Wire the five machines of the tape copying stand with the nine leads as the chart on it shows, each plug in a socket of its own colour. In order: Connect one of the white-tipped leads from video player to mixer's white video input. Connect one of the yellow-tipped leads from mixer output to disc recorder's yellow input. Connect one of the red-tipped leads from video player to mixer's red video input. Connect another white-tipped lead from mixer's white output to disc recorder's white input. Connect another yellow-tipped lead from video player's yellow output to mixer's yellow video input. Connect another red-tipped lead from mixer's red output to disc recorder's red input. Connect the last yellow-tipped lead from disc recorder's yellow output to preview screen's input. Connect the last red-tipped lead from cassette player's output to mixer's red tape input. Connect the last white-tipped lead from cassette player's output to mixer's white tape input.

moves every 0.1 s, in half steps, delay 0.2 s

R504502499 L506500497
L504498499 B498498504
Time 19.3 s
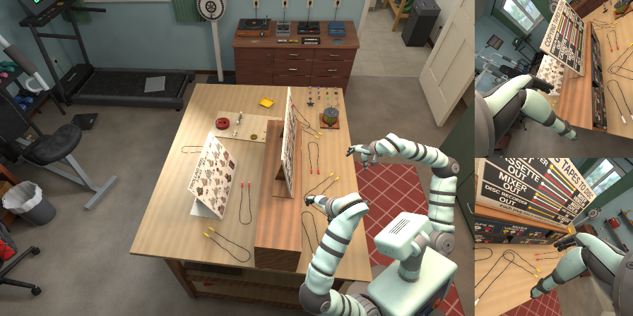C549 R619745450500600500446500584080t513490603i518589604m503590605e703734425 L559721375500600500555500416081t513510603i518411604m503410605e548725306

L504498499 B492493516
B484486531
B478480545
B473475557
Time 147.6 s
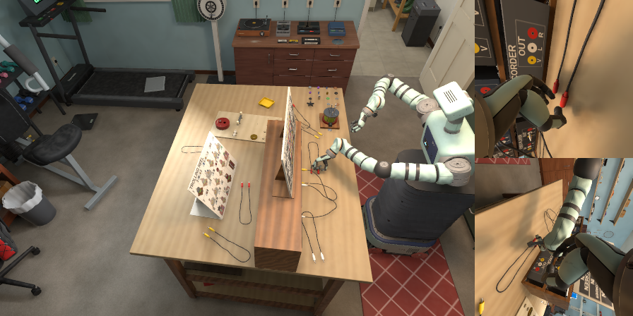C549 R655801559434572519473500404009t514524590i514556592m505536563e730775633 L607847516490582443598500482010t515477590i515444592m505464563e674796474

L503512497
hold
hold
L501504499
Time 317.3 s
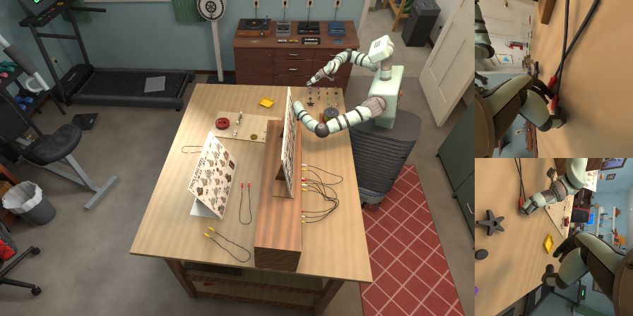C549 R619813694462577551420501440009t514524590i514555592m505537563e704787741 L596851662470582549415500447010t515476590i514445591m506463562e621806562

hold
Lt500501501i500500501
hold
Lt500496501i500505501
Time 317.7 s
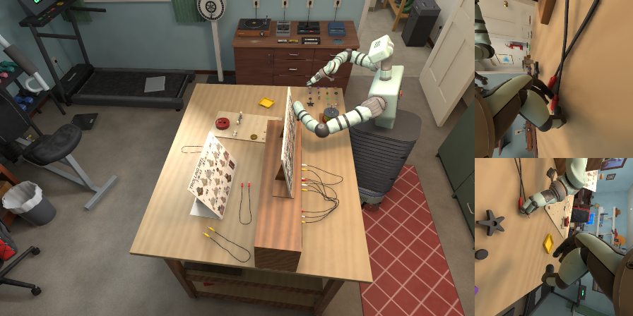C549 R619813694462577551420501440009t514524590i514555592m505537563e704787741 L596851662470582549415500447010t514476590i514445591m506463562e621806562

L503504500t500495500
L503504500i501505500
Li501506500
hold
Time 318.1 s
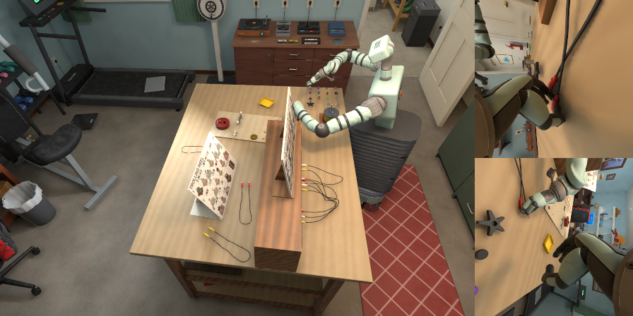C549 R620813694462577551420501440009t514524590i514555592m505537563e704787741 L596851662470582549415500447005t514473591i515448592m506463562e621806562

Lt500502499i500502499
Lt501498498i501504497m500500499
Lt501493496i501507495m500500497
Lt501492496i501508496
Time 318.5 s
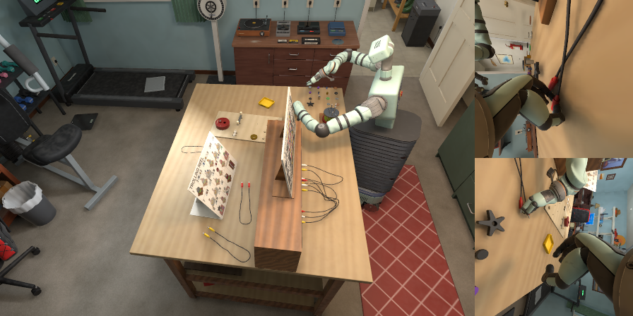C549 R620813694462577551420501440009t514524590i514555592m505537563e704787741 L596851662470582549415500447004t514473590i515450592m506463562e621806562

Lt501491497i501508497m500500497
Li502509497m500500497
Lt501491496
Li502509496m500500497
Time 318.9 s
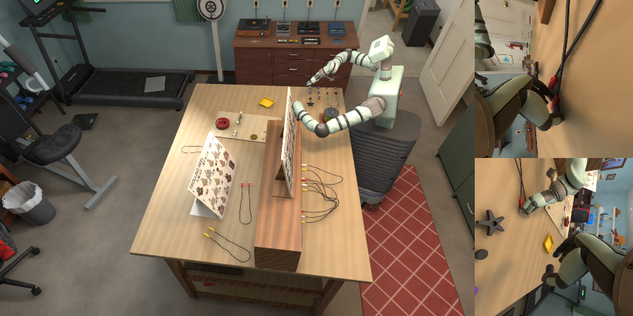C549 R619813694462577551420501440009t514524590i514555592m505537563e704787741 L596851662470582549415500447002t515472590i515451591m506463558e621806562

hold
hold
Lm500500498
L503502497
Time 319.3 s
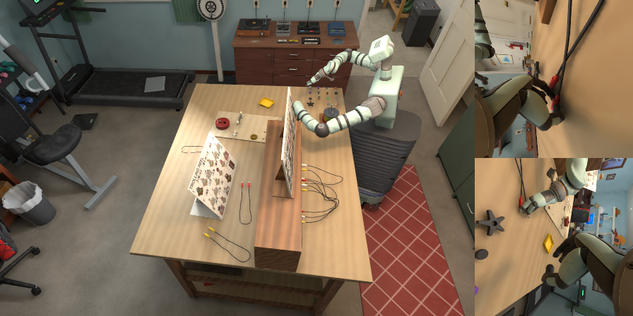C549 R620813694462577551420501440009t514524590i514555592m505537563e704787741 L596851662470582549415500447002t515472590i517451591m506463555e621806562

L503498497
L504486499
L504470501501498501500t502493497i500508496m500499499
R507500499 L504452501503494503500t501496498i499505497e490480521
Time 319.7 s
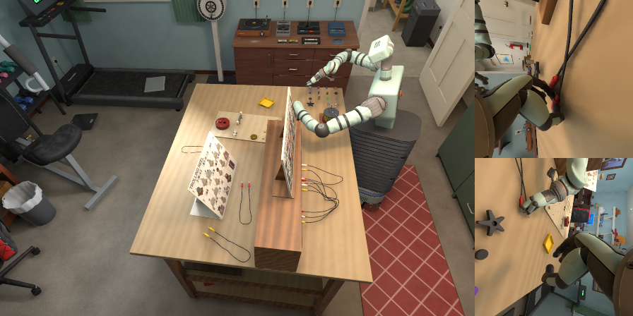C549 R619813694462577551420501440009t514524590i514555592m505537563e704787741 L596850662470582549415500447002t514472590i517452592m506463554e621806562

L504436501503492503500t501497499i499504498
L501428504504488504500
L500424508510484507500
L498422513513478510500t501496498
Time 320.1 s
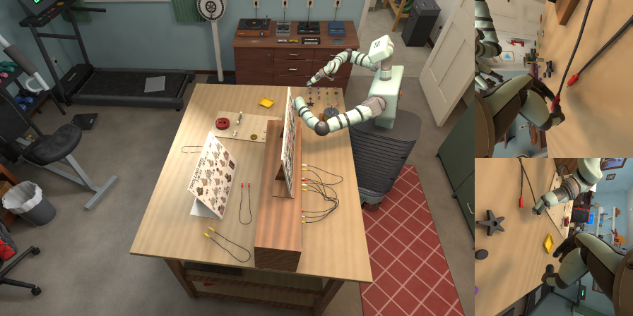C549 R620813694462577551420501440009t514524590i514555592m505537563e704787741 L596839662466580549418500443003t515472590i515452592m506462553e620800560

L497426520514474511500
L497428523515474516500
L500428523515474519500
L501426524515472519500
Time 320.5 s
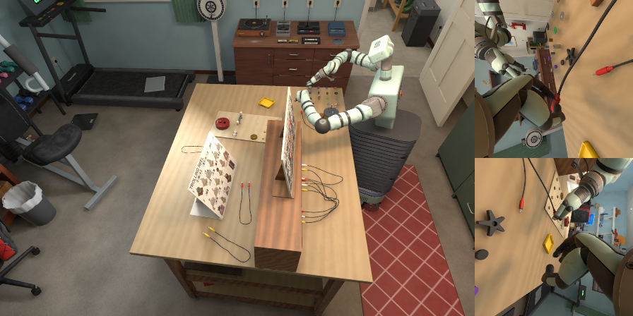C549 R620813694462577551420501440009t514524590i514555592m505537563e704787741 L594822665452572549429500430003t515472590i515452592m506462553e619792557

L500426523515472519500
L500428523514476520500
L501426521514480523500t500494498i501505498
L501424518517482526500t500493497i501506497
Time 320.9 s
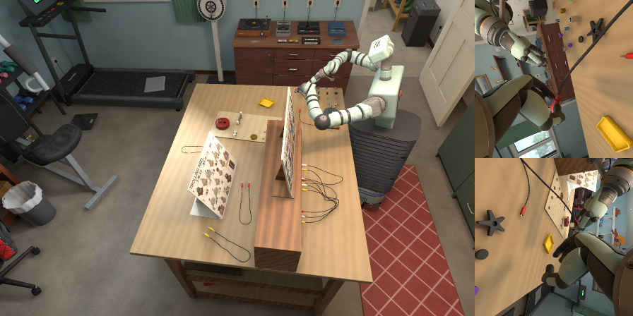C549 R620813694462577551420501440009t514524590i514555592m505537563e704787741 L592805670432559545445500417003t516472590i515452592m506462553e618785558

L503422517517486528500t500492497i501507497
L503422517515488530500t501492496i502508496
L501422516514490531500t501491496i502509495
L501422516514490531500
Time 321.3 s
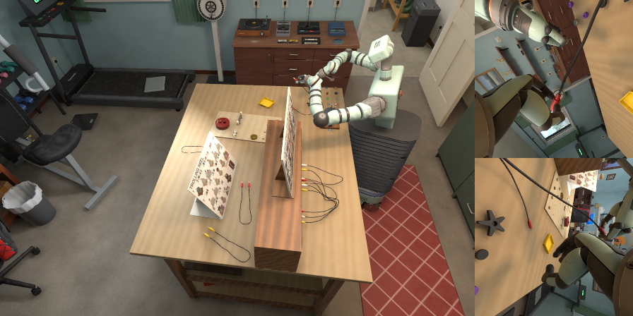C549 R620813694462577552420501440009t514524590i514555592m505537563e704787741 L590787674417538541456500410002t515472590i515452592m506462553e617784563

L501420516515490533500t501489495i501510494
L503422517512490533500i501510495
L503420517512490533500
L501420516511492531500
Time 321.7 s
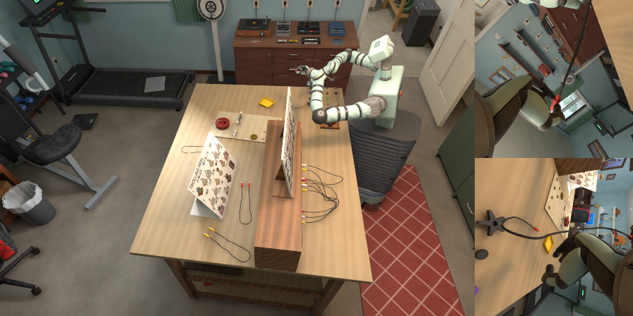C549 R620813694462577552420501440009t514524590i514555592m505537563e704787741 L588768677408513537463500407002t515472590i515452592m506462553e616783569

L498420516510492527500
L497418514508494523500
L496416516507496518500
L494416514506496514500
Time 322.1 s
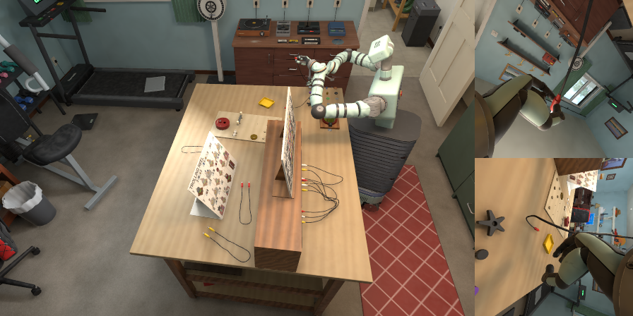C549 R620813694462577552420501440009t514524590i514555592m505537563e704787741 L587749681406490531469500405002t515472590i516452592m506462553e615780577

L494418514504498513500
L496422513503498511500
L497428508503498509500
L501438504503500506500
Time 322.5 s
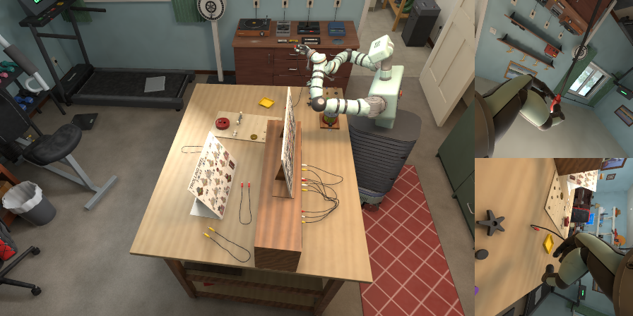C549 R620813694462577552420501440009t514524590i514555592m505537563e704787741 L584730684407478528471500404002t515472590i516452592m506462553e616771583

L506448503501500504500
L506454503t501493497i501507496
L507456501t501495498i500505497
L508462500
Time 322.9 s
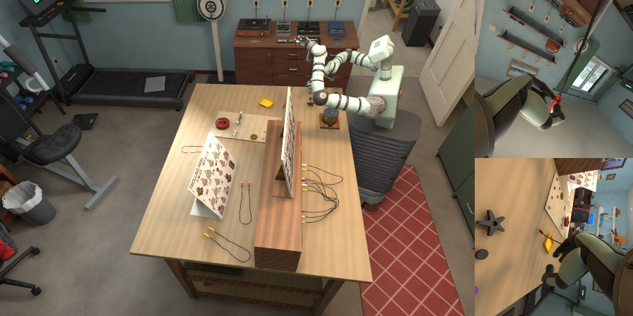C549 R620813694462577552420501440009t514524590i514555592m505537563e704787741 L583716685407474527472500404002t515472590i516452592m506462553e618762586

L507474499
L507496493500500497500
L510520485499500496500
L512540475497500494500e490528479
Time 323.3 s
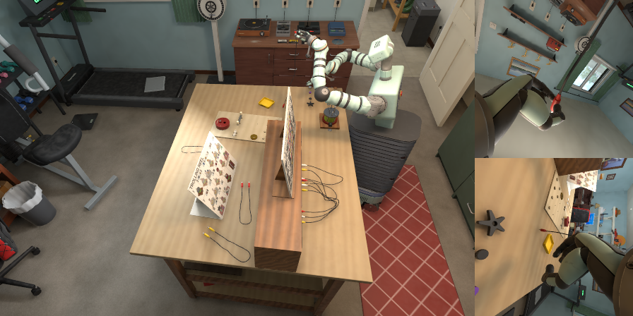C549 R620813694462577551420501440009t514524590i514555592m505537563e704787741 L583709685407474527472500404002t515472590i515452592m506462553e619756587

L512556461497500491500e488536465
L515566452497500486500t500493497i501506496e489538457
L513570448496500482500i502507496e492538452
L512574446492500477500t501491496i502508495e495536452
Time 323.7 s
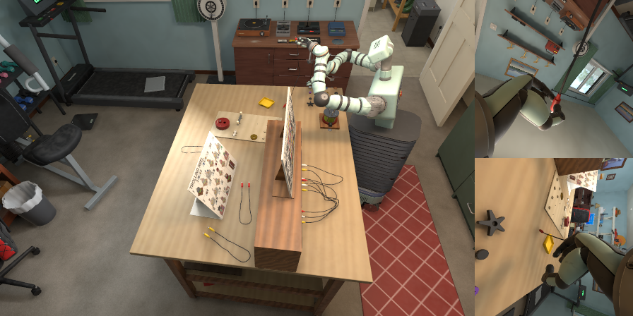C549 R620813694462577551420501440009t514524590i514555592m505537563e704787741 L584720677406480527472500404002t515472590i515452592m506462553e617760580

L512580446490500473500i502509495e499530450
L509582446492500469500t501490495i501510494e502528448
L508582445490500467500
L508584445489500466500
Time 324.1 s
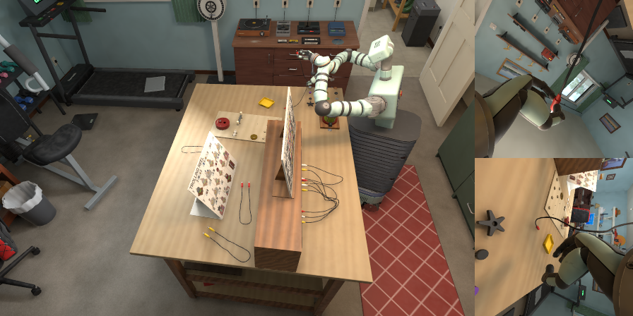C549 R620813694462577551420501440009t514524590i514555592m505537563e704787741 L586737665404498528472500404002t515472590i517452592m506462553e617765566

L508582445489500466500
L509582446489500466500
L508584445489500466500
L508584445489500466500
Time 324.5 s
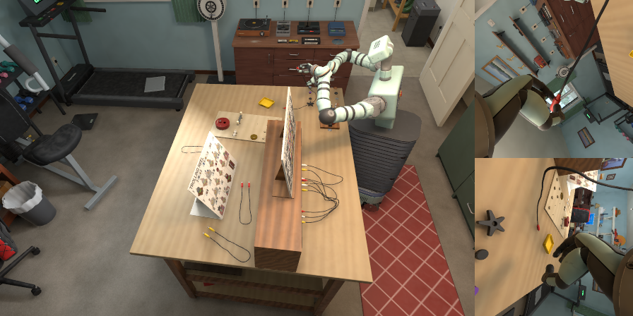C549 R620813694462577551420501440009t514524590i514555592m505537563e704787741 L586757653407523527472500404002t515472590i515452592m506462553e620768551

L508582445489500466500
L506582446490500467500
L506584446490500467500
L506578446490500467500
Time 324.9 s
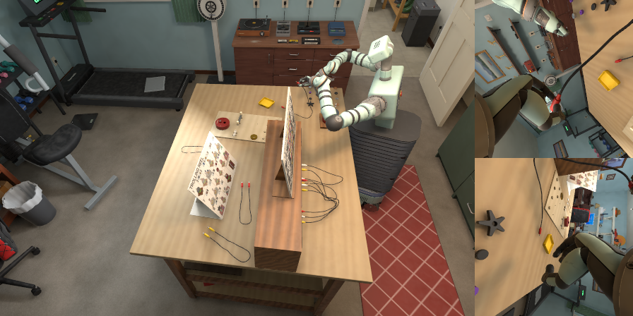C549 R620813694462577551420501440009t514524590i514555592m505537563e704787741 L588776640416548525471500404002t515472590i515452592m506462553e627768537

L506570452492500472500
L506556463493500479500
L504538476494500486500
L503520486497500491500t501491496i502509496
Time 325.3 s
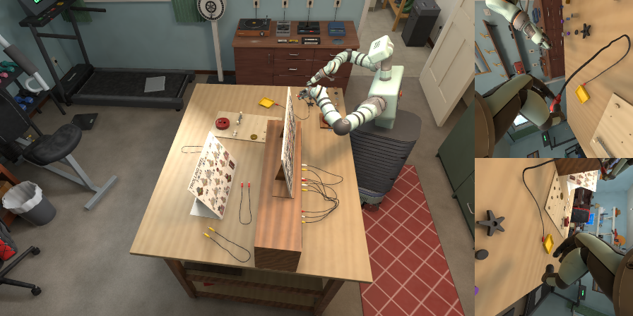C549 R620813694462577551420501440009t514524590i514555592m505537563e704787741 L588794629429567522471500404002t515472590i515452592m506462553e634767527

Lt500494497i501506497
L504500499t500495498i500505498
hold
Lt501495498
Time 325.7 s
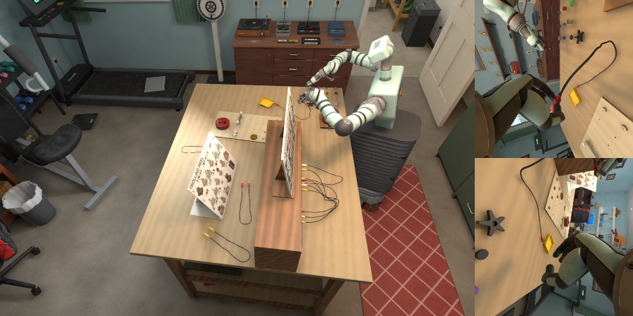C549 R620813694462577551420501440009t514524590i514555592m505537563e704787741 L588798627433571521471500404002t515472590i516452592m506462553e636767525

hold
hold
hold
hold
